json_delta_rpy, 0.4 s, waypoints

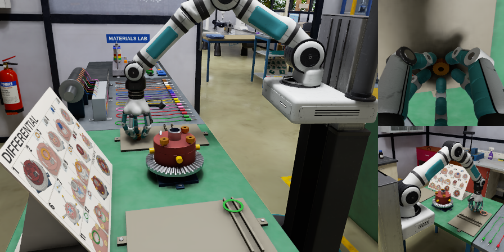R 669 -51 28, 0 0 -100, 84 54 0, 34, tips 0 -25 146, 24 -8 147, 15 20 146, -15 20 146, -24 -8 146. Base. Camera 565 1079 513, -8 -92 -37, -100 8 2

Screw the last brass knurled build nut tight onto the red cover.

{"arm": {"position": {"x": 0.0, "y": -0.2, "z": -4.4}, "rotation": {"roll": 0.0, "pitch": -0.1, "yaw": 0.0}, "grip": 0.16, "thumb": {"thumb_x": 0.0, "thumb_y": 5.0, "thumb_z": 0.0}, "index": {"index_x": -5.0, "index_y": 2.0, "index_z": 0.0}, "middle": {"middle_x": -3.0, "middle_y": -3.0, "middle_z": 0.0}, "ring": {"ring_x": 2.0, "ring_y": -4.0, "ring_z": 0.0}, "little": {"little_x": 4.0, "little_y": 2.0, "little_z": 0.0}}, "base": {"forward": -0.1, "left": 0.2, "turn_left": 0.0}}
